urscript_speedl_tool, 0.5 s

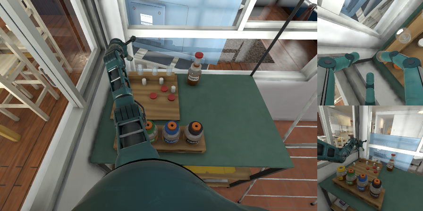R -202 527 702, -7 76 65, 9 65 -75, 53, tips 0 -34 153, 30 17 153, -30 17 152. Base. Head -8 55. Camera 728, 0 82 57, 100 0 0

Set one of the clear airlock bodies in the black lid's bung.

speedl(in_tool([-0.001, 0.058, 0.067, 0.00, 0.00, 0.00]), a=5)
rq_move(164)
set_thumb([0.000, 0.000, 0.000])
set_index([0.000, 0.000, 0.000])
set_middle([0.000, 0.000, 0.000])
set_base([0.000, 0.000, 0.000])
set_head([0.00, 0.00])
